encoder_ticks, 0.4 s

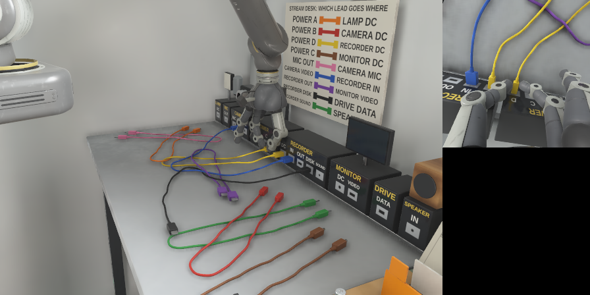R joints 29 55 22 89 -41 47 -89, 657 -137 911, 3 -1 -100, 11 99 0, 13, tips 0 -20 175, 30 95 177, 0 16 178, -30 94 176. Torso joints 880. Base. Camera -112 -824 1267, 62 71 -34, 75 -66 0
2373,2671,2301,3065,1582,2577,1038,13,0,-20,175,30,95,177,0,16,178,-30,94,176,880,0,0,2048

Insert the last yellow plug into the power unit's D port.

2378,2645,2305,3091,1587,2577,1045,14,0,-20,175,30,99,175,0,18,178,-30,101,173,880,0,0,2048
